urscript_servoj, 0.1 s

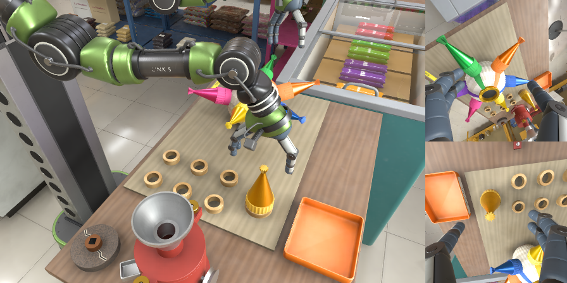R joints -12 38 59 -6 -61 -163, 734 -75 188, -5 7 -100, -100 3 6, 111, tips 0 -65 145, 12 63 147, -12 63 147. L joints 27 26 85 51 -83 129, 650 366 250, 16 -27 -95, 81 -51 28, 110, tips 0 64 145, 12 -63 146, -12 -63 146. Torso joints 800. Base. Camera 858 -540 688, -34 64 -69, 90 44 -3
servoj([-0.2180, 0.6667, 1.0286, -0.1089, -1.0563, -2.8471]) # right
rq_move(31) # right
set_thumb([0.000, -0.065, 0.145]) # right
set_index([0.012, 0.063, 0.147]) # right
set_middle([-0.012, 0.063, 0.147]) # right
servoj([0.4714, 0.4481, 1.4778, 0.8893, -1.4474, 2.2540]) # left
rq_move(32) # left
set_thumb([0.000, 0.064, 0.145]) # left
set_index([0.012, -0.063, 0.146]) # left
set_middle([-0.012, -0.063, 0.146]) # left
set_torso([0.800])
set_base([0.000, 0.000, 0.0000])

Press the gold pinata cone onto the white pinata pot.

servoj([-0.2305, 0.6612, 1.0267, -0.1793, -1.0092, -2.8667]) # right
set_thumb([0.000, -0.064, 0.145]) # right
set_index([0.012, 0.064, 0.147]) # right
set_thumb([0.000, 0.065, 0.145]) # left
set_base([0.000, 0.000, -0.0001])
